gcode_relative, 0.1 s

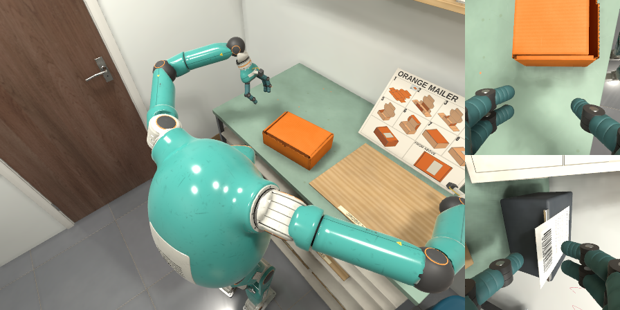R 573 -657 81, 81 -37 -46, 44 -14 89, 40, tips 0 -29 145, 12 28 147, -12 28 147. L 499 203 191, 13 -36 -93, -98 7 -17, 60, tips 0 39 146, 12 -37 147, -12 -38 146. Base. Camera -281 -439 979, 43 50 -75, 65 -75 -12

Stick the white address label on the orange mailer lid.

T1 G91 G1 X0.0 Y0.0 Z0.0 A0.0 B0.0 C0.0 S39.7
T2 G91 G1 X0.0 Y0.0 Z0.0 A0.0 B0.0 C0.0 S60.6
